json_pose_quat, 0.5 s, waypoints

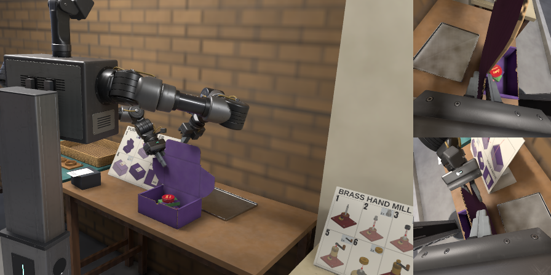R 509 -245 308, 14 56 -82, 91 -39 -12, 0. L 508 -163 201, -17 -69 -70, -97 23 0, 16. Base. Camera -987 -1004 787, 89 38 -25, 40 -91 5
{"right": {"position": [0.509, -0.245, 0.308], "rotation": [0.208, -0.806, -0.510, -0.216], "gripper": 0.000}, "left": {"position": [0.508, -0.163, 0.201], "rotation": [0.302, 0.571, -0.725, 0.238], "gripper": 0.016}, "base": [0.000, 0.000, 0.000]}

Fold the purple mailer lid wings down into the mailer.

{"right": {"position": [0.510, -0.245, 0.309], "rotation": [0.212, -0.807, -0.508, -0.216]}, "left": {"rotation": [0.300, 0.574, -0.725, 0.236], "gripper": 0.003}, "base": [0.000, 0.000, -0.001]}
